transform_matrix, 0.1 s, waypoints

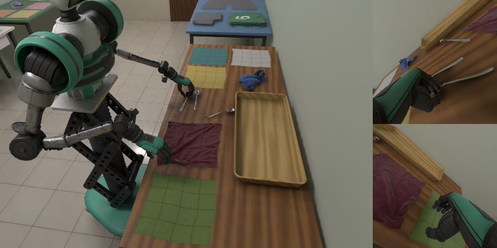R 334 -203 901, 9 1 -100, 100 0 9, 50, tips 15 14 124, 21 79 125, 4 79 125, -13 80 122, -28 81 110. L 351 396 796, 14 1 -99, -99 -4 -14, 13, tips 16 -35 123, 21 -60 125, 4 -64 125, -12 -68 121, -28 -62 109. Base. Camera 575 -858 1680, -14 74 -66, 99 15 -3
right matrix: -0.004 0.996 0.089 0.334 1.000 0.004 0.008 -0.203 0.007 0.089 -0.996 0.901; gripper: 0.050; thumb: 0.015 0.014 0.124; index: 0.021 0.079 0.125; middle: 0.004 0.079 0.125; ring: -0.013 0.080 0.122; little: -0.028 0.081 0.110
left matrix: 0.042 -0.990 0.137 0.351 -0.999 -0.041 0.011 0.396 -0.006 -0.137 -0.991 0.796; gripper: 0.013; thumb: 0.016 -0.035 0.123; index: 0.021 -0.060 0.125; middle: 0.004 -0.064 0.125; ring: -0.012 -0.068 0.121; little: -0.028 -0.062 0.109
base: 0.000 0.000 0.000

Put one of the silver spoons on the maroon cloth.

right matrix: -0.008 0.996 0.089 0.334 1.000 0.008 0.006 -0.203 0.005 0.089 -0.996 0.902; index: 0.021 0.078 0.125; middle: 0.004 0.077 0.125
left matrix: 0.042 -0.983 0.178 0.351 -0.999 -0.040 0.013 0.396 -0.006 -0.178 -0.984 0.806; gripper: 0.012; thumb: 0.016 -0.035 0.122; index: 0.021 -0.060 0.124; ring: -0.013 -0.069 0.121; little: -0.028 -0.061 0.109
